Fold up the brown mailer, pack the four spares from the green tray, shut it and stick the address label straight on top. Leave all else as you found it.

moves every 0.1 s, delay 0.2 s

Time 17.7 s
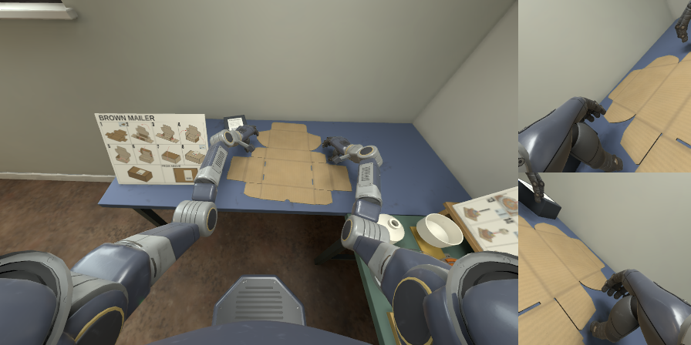C553 R586654398490593536475463589055t515512625i521582625m504582625r488583622l473585609e571618285 L493648410518593533455538419084t515502625i521404626m504402625r488405622l472402606e459612296 E500553

R499504499 L499504498t500491500i500508500m500505500r500505500l500504502
R499504498 L499505499t500496500i500504500m500505500r500505500
R499504498 L499505499t500496500i500504500m500505500r500505500l500508501
R499504497 L499505499t500496500i500505500m500505500r500504500
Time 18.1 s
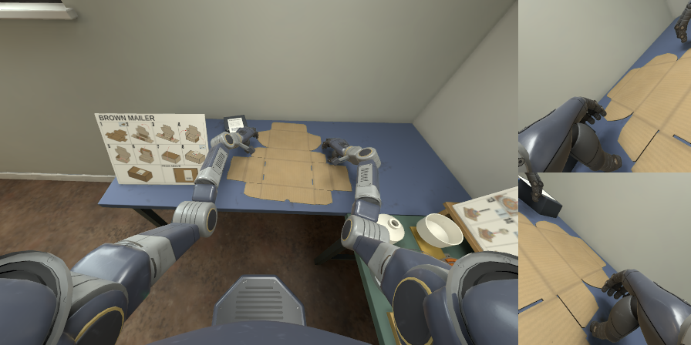C553 R585656399490593536475463589056t515512625i521582625m504582625r488583622l473585609e571618286 L493651409518593533455538419072t515496625i521410626m504409625r488411622l472407608e459612295 E500553

R498504497 L500508499m500505500
R497504496t500498500 L500511499t500496500
R496503496t500497500 L500512497t500494500i500503500
R494503495500499500500t501495500 L499509491500499500500t501486499i500507500m500504500
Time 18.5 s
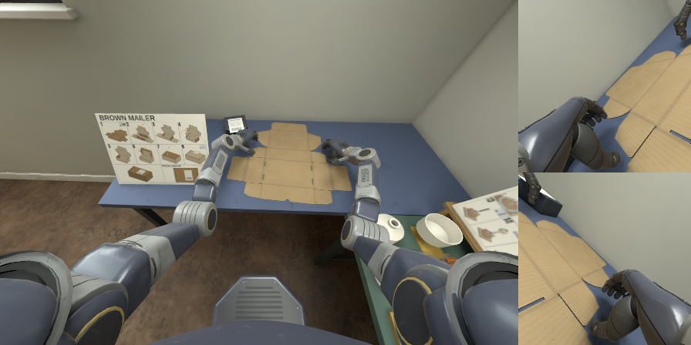C553 R586657398490593536475463589054t515513624i521582625m504582625r488583622l473585609e571619286 L493653410518593533455538419062t515492625i521415626m504414625r488416622l472415609e459612296 E500553

R492503495500497500500 L497504485500497500500t500498500i500502500m500501500
R487503495500495501500t502494500 L492503478500495500500t500505500i500498500
R483503496500493501500t503493501 L486500474500494500500t500510500
R481503495500492500500 L483501470499493500500t500511500m500499500
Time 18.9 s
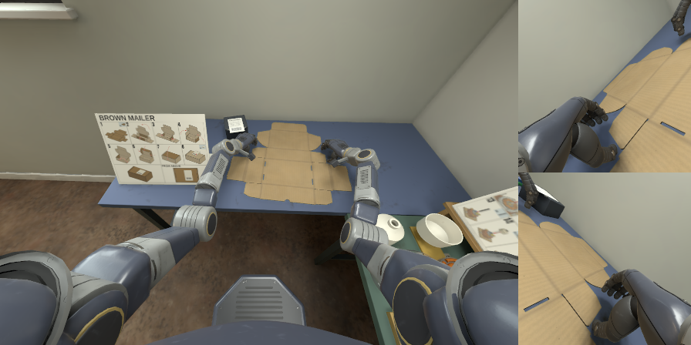C553 R584657397490593536474463589053t513514624i521582625m504582625r488583622l473585609e571620284 L492658406517593533457537418044t515480624i521422626m504419625r488417622l472415609e459615292 E500553

R480503495499492500500t506494501 L483503470499492500500t500513501
R480504495499493501500t510495501 L485504475499493500500t500512501
R484504497500495501500t512497501 L488504481499496500500t500513500
R489505497t514499501 L493505489499498500500t500513500
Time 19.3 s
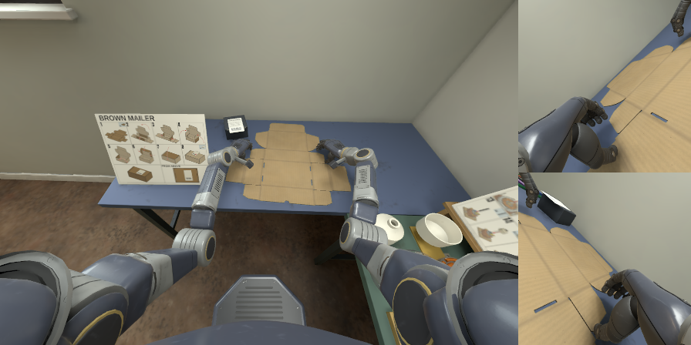C553 R578656396487593535464463586057t507510624i521582625m504582625r488583622l473585609e570619285 L486657396514592535466538414050t515483624i521418626m504418625r488417622l472415609e458625279 E500553

R492505498499499502500t516500501 Lt499513500
Rt518501501 Lt499513500
Rt519503500 Lt499514500
Rt520504500 L498505497
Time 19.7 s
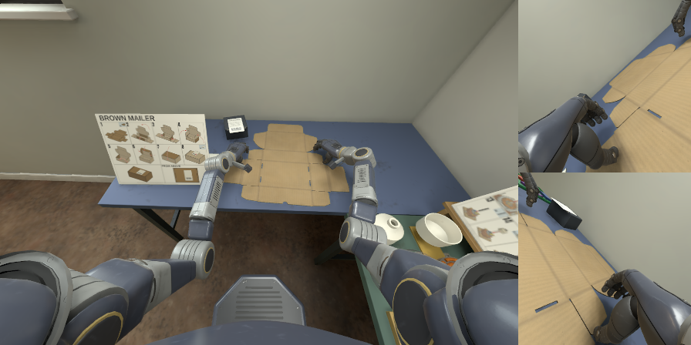C553 R575656396486593535460463584060t507507624i521582625m504582625r488583622l473585609e570619286 L483656392512592536470538412053t516486624i521418626m504418625r488417622l472415609e458627274 E500553

R493503497t521505500 L498502497t499514500
R495500498t521505500 L499499499
R498497499500502502500t518506500 L502496506500502500500t502510499
R502494500500504501500 L505493514500504500500t504505500
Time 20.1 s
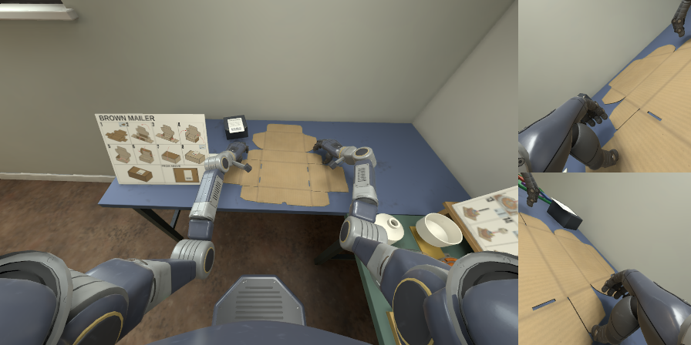C553 R575656396485593534460463584059t513508624i521582625m504582625r488583622l473585609e570619286 L482656391512593536470538412058t513491624i521418626m504418625r488417622l472415609e457627274 E500553

R508494501500507501500t509507500 L509494522500506499500t506498500
R513496502500509501500t502505500 L510497527501508499500t503491501
R513501501500509500500t491500500 L509501524501507500500t500490500
R508505500500506500500t487498500 L507504518500505500500t499491500
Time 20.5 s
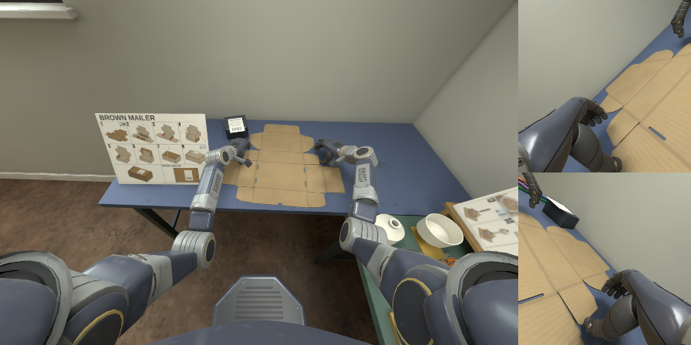C553 R577655396486593534465463586054t530513624i521582625m504582625r488583622l473585609e570619285 L485654397514593534465537414067t515500624i521418626m504418625r488417622l472415609e458623281 E500553

R503506499501503500500t488497500 L504507509500503500500
R501505498t493498500 L500508502
hold
R499502499t497498500 L499505498
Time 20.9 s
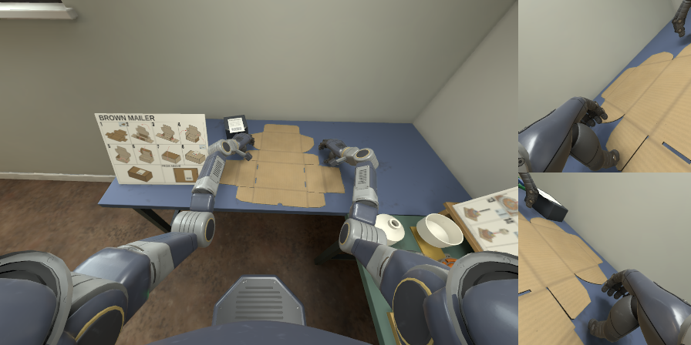C553 R581656397489593536473463589054t520513624i521582625m504582625r488583622l473585609e570620284 L489656405517593533458537417057t515490624i521418626m504418625r488417622l472415609e458617291 E500553

Rt497497500
Rt497496500 L500505499
L500504499t499502501
R500500500t497496500 L500502499
R499499499t497495501 L499498499
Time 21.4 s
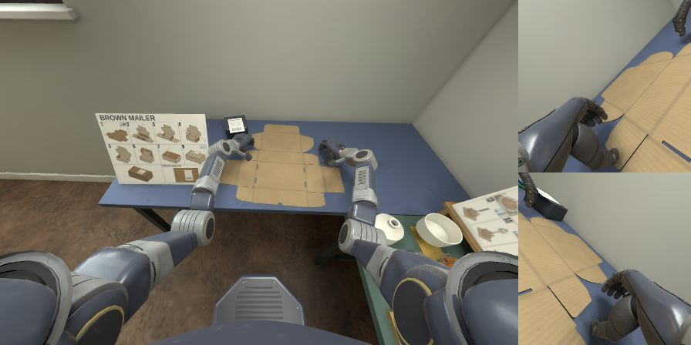C553 R581657397489593536473462589054t516513624i521582625m504582625r488583622l473585609e570620284 L489656406517593533458537417055t515488624i521418626m504418625r488417622l472415609e458616292 E500553

R495498498 L495495497
R491498497 L490493496
R488499496 L487496495
R487501495t501498500 L487503494t500499500
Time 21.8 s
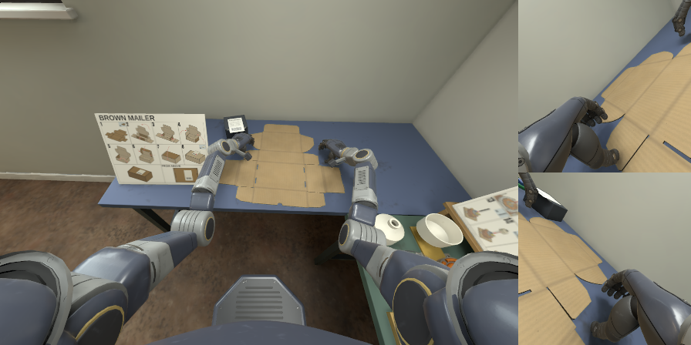C553 R581656397489593536473462589056t513511625i521582625m504582625r488583622l473585609e569620283 L488655405517593533458537417056t515489625i521418626m504418625r488417622l472415609e457617291 E500553

R490502496 L492507496
R494503497t502499499 L497507498
R497504498t503499499 L500504499
Rt504499500 Lt500500499
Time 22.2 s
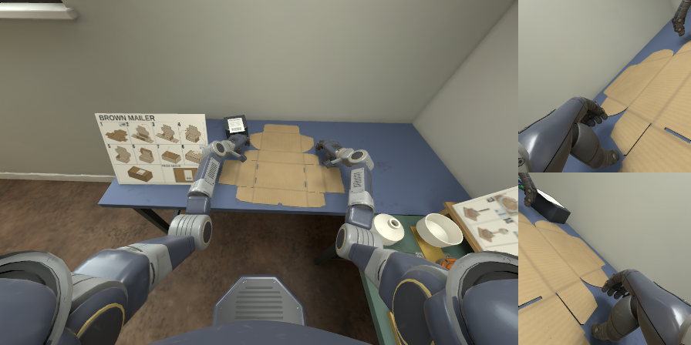C553 R577656396489593536473462589057t512510625i521582625m504582625r488583622l473585609e568622282 L483656404517593533458537417056t515489625i521418626m504418625r488417622l472415609e456618289 E500553

Rt505498500 L500503499
hold
R498502499t506498500 Lt501501500
R497502497 L501502496
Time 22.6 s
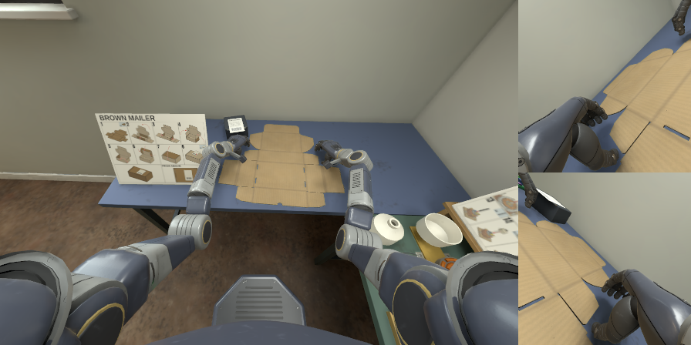C553 R576657395490593536473462589056t513511624i521582625m504582625r488583622l473585609e567622282 L483657404517593533458537417055t515488624i521418626m504418625r488417622l472415609e456618289 E500553

R496501493t505498501 L502502491
R497501488500499500500 L502501483500499500500
R499501484500498500500 L502501476500498500500
R500501481500497501500t501495501 L503501472500498500500t501504501
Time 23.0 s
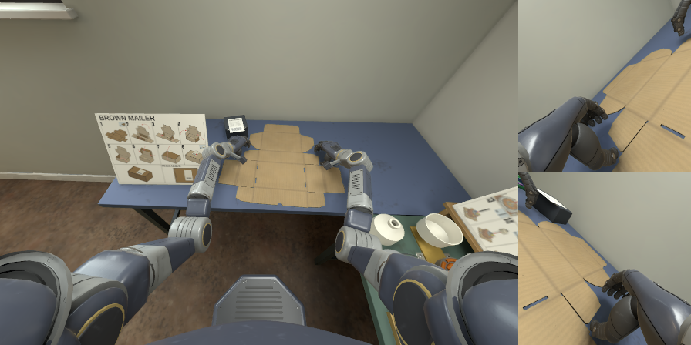C553 R575657393489593536473462589054t517513624i521582625m504582625r488583622l473585609e567623280 L483657401517593533458537417053t515486624i521418626m504418625r488417622l472415609e456619287 E500553

R500501479500497501500t501492500 L503501471500498500500t502504501
R498501480500497500500t500491500 L500501471500497500500t502506501
R496501482499496500500t500489500 L497503470499496499500t503509501
R494502484499496500500t500489500 L494503470499496499500t502510500
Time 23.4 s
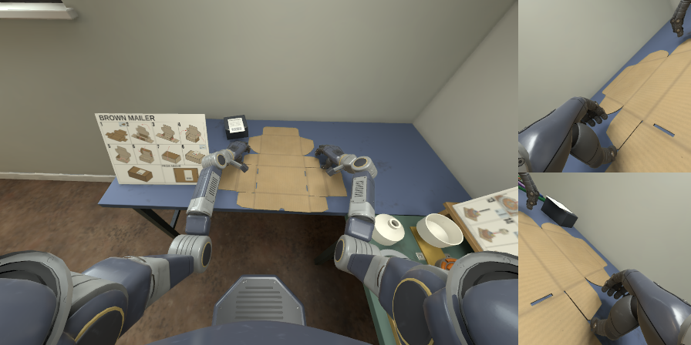C553 R575656386488592536470462587050t517517624i521582625m504582625r488583622l473585609e566626275 L484656391515593535461538416050t514483624i521418626m504418625r488417622l472415609e456626277 E500553

R493502485500496500500t500488500 L493503471499496500500t502510500
R491502484500495500500 L493504471499496500500t501511500
R491503484499495500500t501489500 L493504471499496500500
R493503486t503489500 L494504475499497500500t500510500
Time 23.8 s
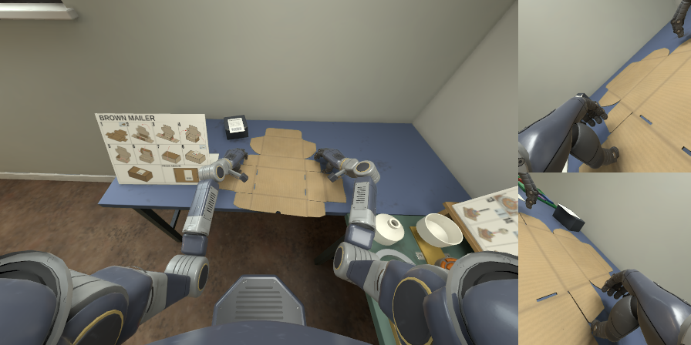C553 R573656381486592536464462585054t514513624i521582625m504582625r488583622l473585609e565628271 L481656380514592535467538414053t516486625i521418626m504418625r488417622l472415609e455631265 E500553

R494503489499498501500 L496504481499498500500
R495504494499498501500t505491500 L498504489t500510499
R497504497t507491500 Lt500510499
Rt508491500 L499504498500500501500t500510499
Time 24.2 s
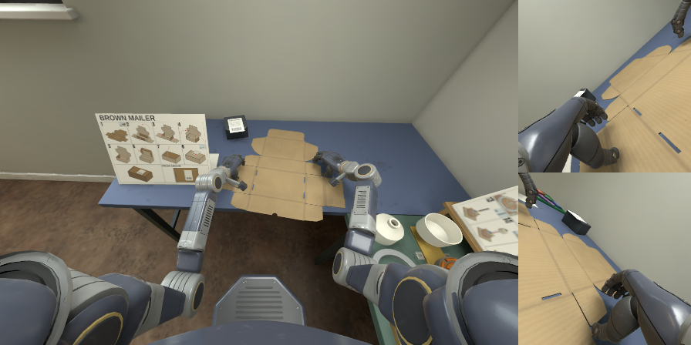C553 R571656376485593534461462584056t511511624i521582625m504582625r488583622l473585609e564629268 L479656371513593536470538412054t516487625i521418626m504418625r488417622l472415609e453633256 E500553

Rt509492500 L499504498t499510500
Rt510492500
R497503497500500501500
R497502498t511491500 L499501498t498509500
R498500499 L499497500
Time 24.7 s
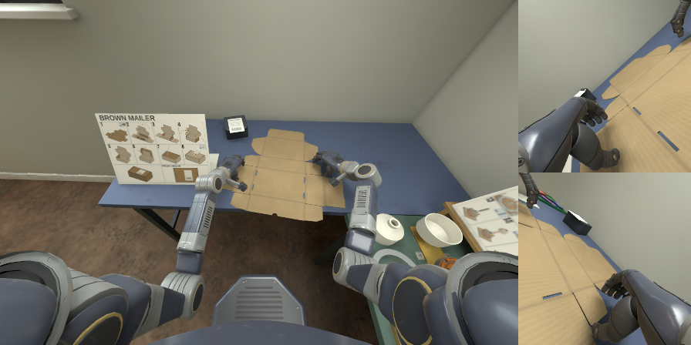C553 R571656376485593534460463584056t511511624i521582625m504582625r488583622l473585609e564629268 L479656371512593536470538412056t516489624i521418626m504418625r488417622l472415609e453633255 E500553

R499498499499501501500t512492501 L501494507500502500500
R501496500500503501500 L503493516500504500500t499503500
R503496502501506500500t505498500 L504494525500507500500t500494500
R505498504500509500500t501501500 L505497529501508500500t500492500
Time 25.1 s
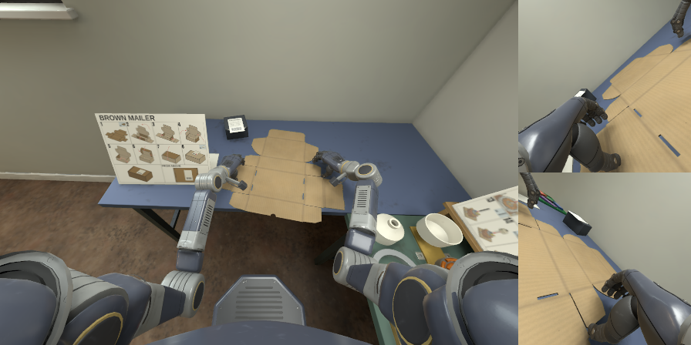C553 R571656376484593534460463584061t519506624i521582625m504582625r488583622l473585609e564629268 L479655372512593535469537412064t515497624i521418626m504418625r488417622l472415609e453633257 E500553

R506499504500510500500t495505500 L504499531501508500500
R506500503500509500500t492507500 L504500531500508499500t500496500e504485537
R505500502500509500500 L505500529500508499500
R505501502501508500500 L505502526501508500500
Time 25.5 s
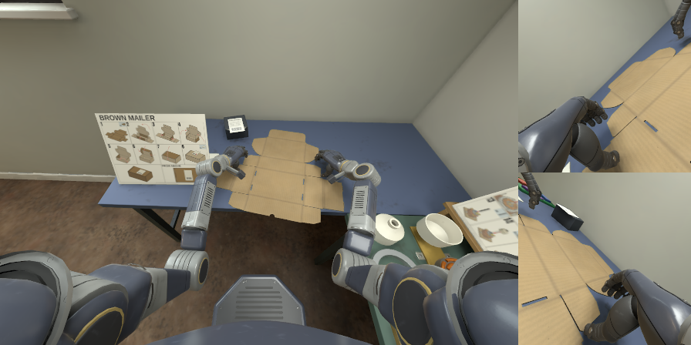C553 R573655378488593535470463588062t522505625i521582625m504582625r488583622l473585609e563630266 L482654384516593534460537416057t515491624i521418626m504418625r488417622l472415609e454629270 E500553

R503503501501506500500 L502506517501505500500
R500505499t499501500 L501510506500502500500
R498504496 L501508497
R497504495 L501504493
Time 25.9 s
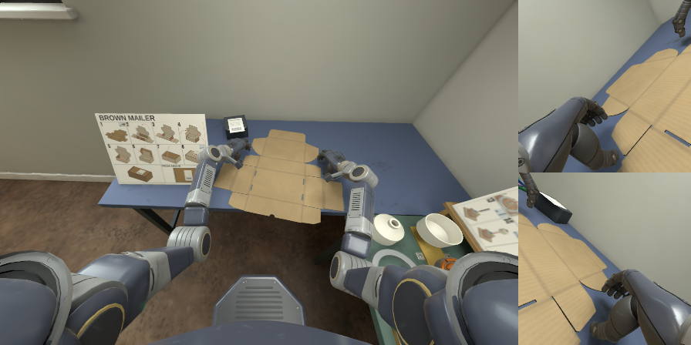C553 R576656379492593537481462591056t516511625i521582625m504582625r488583622l473585609e562630265 L484655395520593532451538421056t515489624i521418626m504418625r488417622l472415609e455623283 E500553

R497503496500499500500 L501504491500499500500
R497502497500498500500t501496500 L500503490500498500500t502503501
R497502498500497500500t502495500 L499503489500497500500t502505501
R497502498500497500500t502494500 L498502488500497500500t503507501
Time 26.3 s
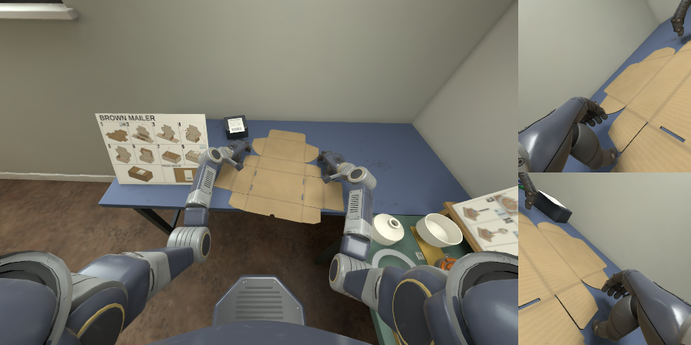C553 R575657378492593537481462591052t513515624i521582625m504582625r488583622l473585609e561631264 L484657394520593532451538421052t513485624i521418626m504418625r488417622l472415609e455623282 E500553

R497502498499497500500t503494500 L498503489t503509501
Rt503493500 L499503491499498500500t503510500
R499502498500499500500t503493500 Lt502510500
R499502498 Lt502511500
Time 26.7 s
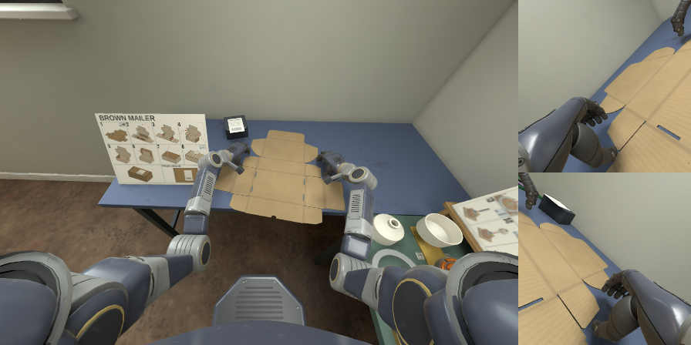C553 R574657378491593537478462590053t513515624i521582625m504582625r488583622l473585609e562631264 L483657391519593533454538420050t514484624i521418626m504418625r488417622l472415609e455626277 E500553

Rt503494500 L500503496t503512500
Rt502493501 Lt503512500
Lt503513500
Lt502513500
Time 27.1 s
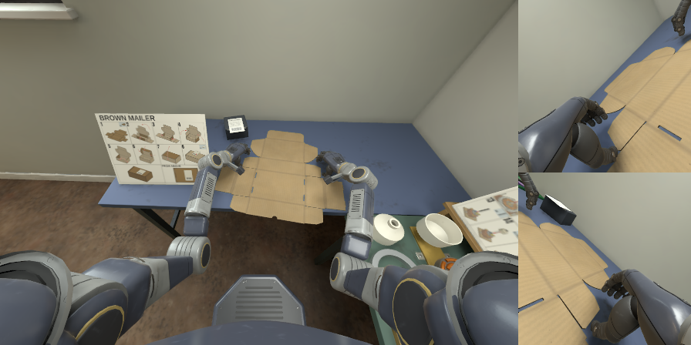C553 R574657378491593537477462590054t515513624i521582625m504582625r488583622l473585609e562631264 L483657390518593533455538419052t515485624i521418626m504418625r488417622l472415609e455626276 E500553

R498503498500499500500t502493500
R498503497 L499504493t502514500
R498503496500498500500 L498504489500499500500t502514499
R497503495500497500500t502492500 L497504486500498500500
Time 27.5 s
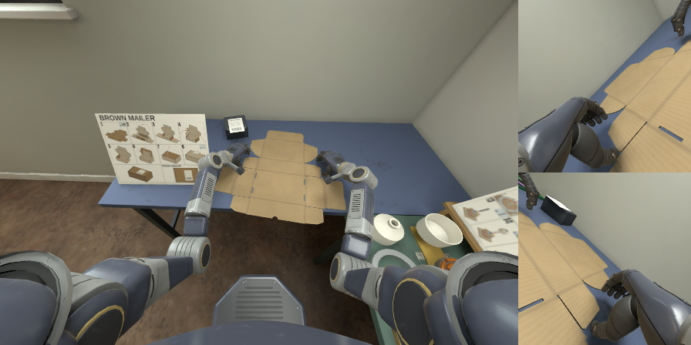C553 R574657378491593537477462590055t515512625i521582625m504582625r488583622l473585609e562631265 L483657390518593533455538419054t515487625i521418626m504418625r488417622l472415609e455626276 E500553

R497503494499497500500 L497505484499497500500
R497503493499497500500 L497504483499497500500
R497503494500497500500 L498504483499497500500t501512500
R497503495500496500500 L498505483499497500500
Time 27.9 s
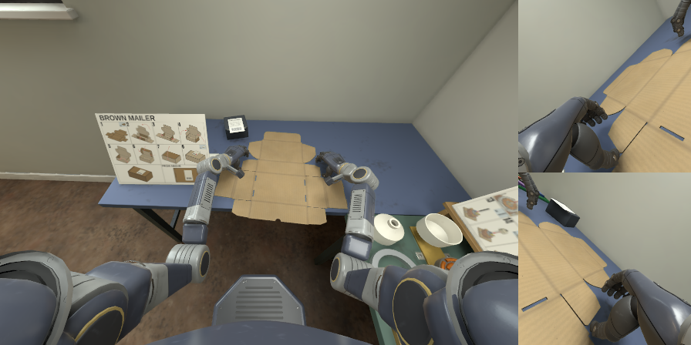C553 R574657376490593536474463589055t516512625i521582625m504582625r488583622l473585609e562631264 L482657385517593534457538418056t516489624i521418626m504418625r488417622l472415609e455628272 E500553

R497503496500496501500t501492500 L498505483499497500500t501511500
R497503497500496501500 L497505483499496500500
R497503497500496500500 L497505483499496500500t500510499
R497504498499496500500 L498505483500496500500
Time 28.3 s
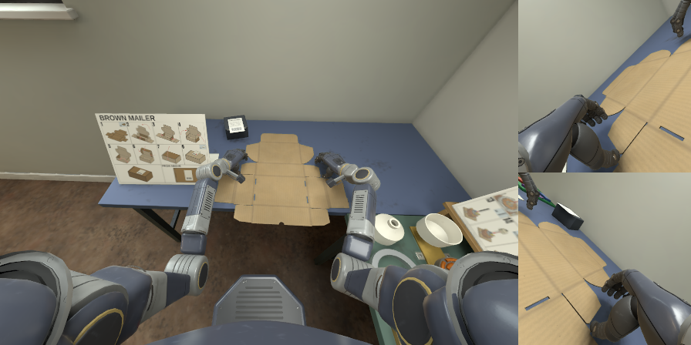C553 R573657375488593536469462587055t515512624i521582625m504582625r488583622l473585609e562631264 L481657380516593534461538416056t516490624i521418626m504418625r488417622l472415609e454631266 E500553

R496504498499495500500 L498505483500496500500
R496504497500495500500 L497505483499496500500
R497503497500496500500 L497504484499496500500
R497504498500497501500 L497504486499497500500t501511500
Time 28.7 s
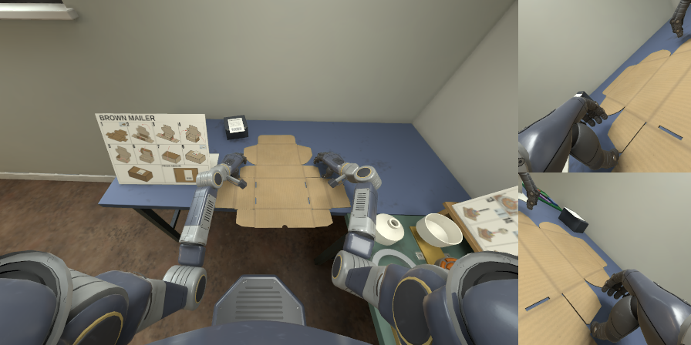C553 R572657375486593535464463585056t514511624i521582625m504582625r488583622l473585609e563630266 L480657374514592536467538414055t515488624i521418626m504418625r488417622l472415609e454632259 E500553

R497504498500497501500 L498504489500498500500t500510500
hold
Lt500509500
R498504498500500500500t503494500
